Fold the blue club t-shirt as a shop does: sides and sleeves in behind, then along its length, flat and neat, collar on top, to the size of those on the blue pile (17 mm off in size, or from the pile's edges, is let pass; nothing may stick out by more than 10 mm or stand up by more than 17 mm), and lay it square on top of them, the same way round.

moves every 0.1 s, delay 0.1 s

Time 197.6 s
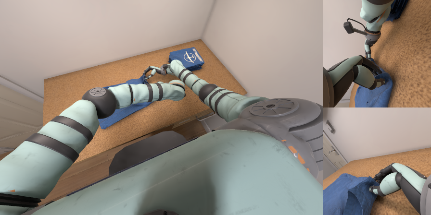C565 R477636372426537444442509581013t512527605i518552606m503552606e555597317 L497634341466594496534509406014t513474604i518448605m504447605e457568289

hold
hold
Rt501499500i500501500m500501500 Lt500504500i500497500m500497500
Rt501496500i500504500m500504500 Lt500505500i500496500m500496500
Lt500504500
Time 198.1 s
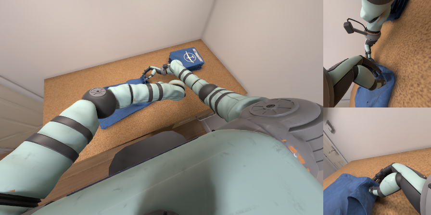C565 R477636372426537444442509581017t512525605i518554606m503554606e555597317 L497634341466594496534509406018t512476604i518445605m503445605e457568289

hold
hold
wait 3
R501497499t500499500m500501500 L500498499500500499500t500501500i500499500m500499500
R505494500502500496500i500501500 L502494500501500497500
R508490502505499493500 L504489500502500495500t500502500i500498500m500498500
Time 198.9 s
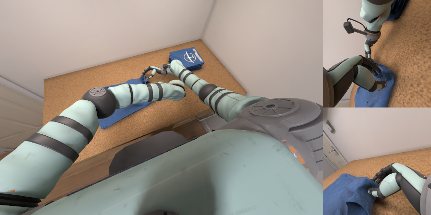C565 R477636372426537444442509581025t513521605i518558606m503558606e556597317 L497634341467594496534508406025t512479604i518442605m503442605e457568289

R509488502506499492500t500498500i500502500m500501500 L505487500503500494500
R510487503506499492500 L504487501503501493500t500502500i500498500m500498500
R511488503505499492500t500498500i500502500m500502500 L504487501502501493500
R509488502505499493500 L504487500502500494500
R505491501504499496500 L501489500
